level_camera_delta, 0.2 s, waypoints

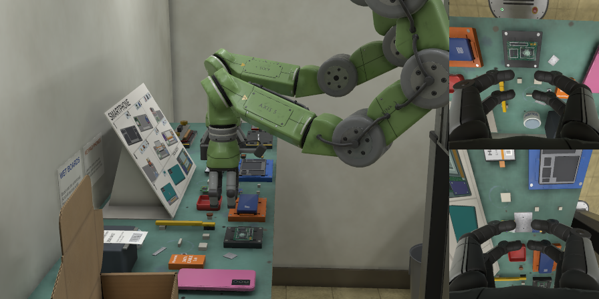R -11 477 1599, 1 100 0, 100 -1 -9, 21, tips 18 -19 130, 18 18 131, -18 12 128, -18 -12 128. L -9 477 1254, 0 100 1, -9 1 -100, 28, tips 18 22 130, 18 -22 131, -18 -22 131, -18 22 131. Base. Camera 564, -1 27 96, 100 2 0

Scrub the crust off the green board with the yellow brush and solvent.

R500500502500500500485t500504499i500495497m500500500r500500500 L500500502500500500500t500500500i500499500m500499500r500500500
